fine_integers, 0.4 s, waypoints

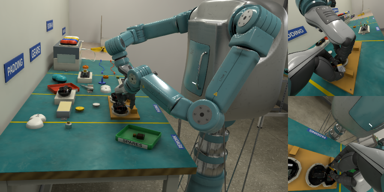R 373 -106 82, 17 -3 -98, -88 44 -17, 0, tips 15 43 124, 17 54 126, 6 45 63. L 381 -76 55, -25 -34 -91, -72 69 -6, 17, tips 15 -25 124, 15 -69 125, 7 -45 63. Base. Camera 528 940 431, -20 -93 -31, -98 18 9
37290,-10585,8180,-15845,25560,-1784,0,1513,4304,12400,1700,5367,12573,643,4464,6257,38139,-7637,5477,10597,-25424,3156,1670,1546,-2538,12448,1474,-6900,12547,656,-4516,6257,0,0,0

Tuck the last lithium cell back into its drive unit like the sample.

36436,-8597,7580,-15846,25556,-1789,0,1634,5234,12077,1848,4265,12162,642,4466,6248,36959,-7420,4677,13389,-21163,5585,146,1602,-3800,12178,1633,-5577,12251,657,-4494,6316,-55,-10,0
